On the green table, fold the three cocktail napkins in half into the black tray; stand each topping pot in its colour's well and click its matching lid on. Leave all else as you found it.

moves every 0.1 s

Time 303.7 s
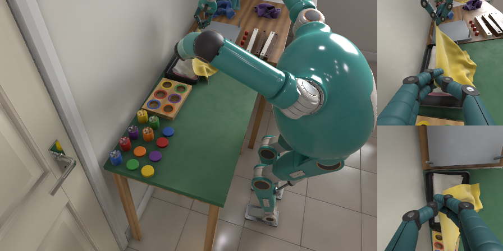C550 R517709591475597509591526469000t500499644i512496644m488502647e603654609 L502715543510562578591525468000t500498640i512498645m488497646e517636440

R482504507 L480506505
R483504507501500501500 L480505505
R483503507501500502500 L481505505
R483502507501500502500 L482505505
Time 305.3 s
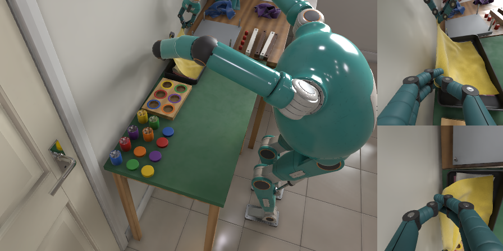C550 R497713597470595510589532469000t500499644i512496644m488502647e589658604 L481720550510562578591526468000t500498640i512498645m488497646e516649453

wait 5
R500500502 L499499499
R500500503e501496499 L499497500
R501500504 L499495501
R501499504 L499494500
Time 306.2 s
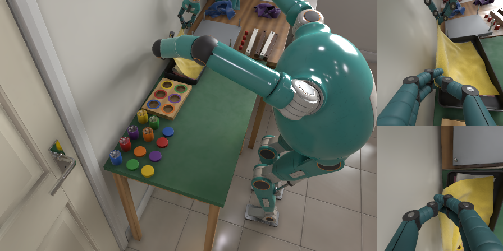C550 R497713598470595510590532469000t500499644i512496644m488502647e589658604 L481719551510562578591525468000t500498640i512498645m488497646e516649453

R501499504 L499493500
R501500504 L499495500
R501500504 L499496501
R500499504 L499496500
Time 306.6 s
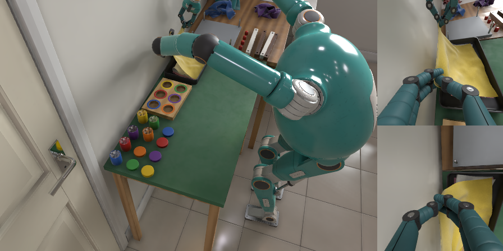C550 R498713599470595510590532469000t500499644i512496644m488502647e589658605 L481716551510562578591526468000t500498640i512498645m488497646e517648454

L499497499
hold
hold
hold
R501503501 L499503499
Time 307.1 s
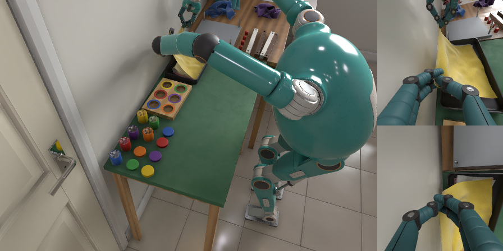C550 R498713600470595510589532469000t500499644i512496644m488502647e589658605 L481716551510562578591526468000t500498640i512498645m488497646e517647454

R501506501 L500506499
R500508502 L500508499
R500508502 L500508499
R501509502500500499500 L501509499
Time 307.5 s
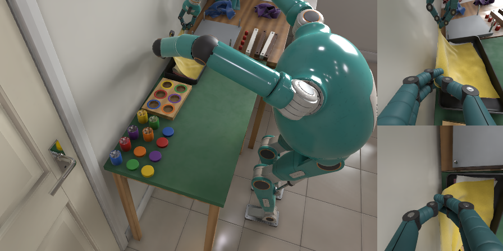C550 R498717600470595510590532469000t500499644i512496644m488502647e589659605 L481719552510562578591526468000t500498640i512498645m488497646e516649454

R501510502 L502511498
R501511501500501499500 L502511498
R503511501 L502511498
R505511501 L502511498
